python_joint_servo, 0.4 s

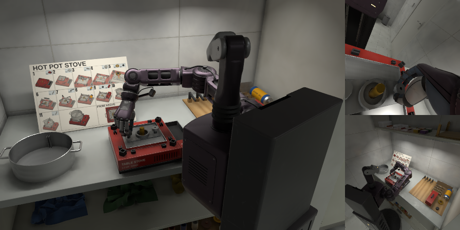R joints 98 19 -95 76 133 -76 -73, 471 37 89, 0 1 -100, -57 82 1, 20, tips 13 23 104, 20 55 105, 5 56 105, -8 34 55, -18 33 50. Torso joints 536. Base. Camera -339 466 643, 69 -55 -47, -62 -79 1
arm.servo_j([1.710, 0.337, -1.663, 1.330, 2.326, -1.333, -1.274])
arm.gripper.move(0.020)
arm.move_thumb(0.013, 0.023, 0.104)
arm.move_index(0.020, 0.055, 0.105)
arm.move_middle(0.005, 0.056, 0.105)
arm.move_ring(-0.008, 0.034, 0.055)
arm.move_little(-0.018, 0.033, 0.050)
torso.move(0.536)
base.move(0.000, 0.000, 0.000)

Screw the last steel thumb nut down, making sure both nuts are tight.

arm.servo_j([1.711, 0.336, -1.663, 1.331, 2.326, -1.333, -1.273])
arm.gripper.move(0.003)
arm.move_thumb(0.014, 0.045, 0.096)
arm.move_index(0.018, 0.044, 0.102)
arm.move_middle(0.005, 0.044, 0.100)
arm.move_ring(-0.008, 0.034, 0.052)
arm.move_little(-0.017, 0.033, 0.047)
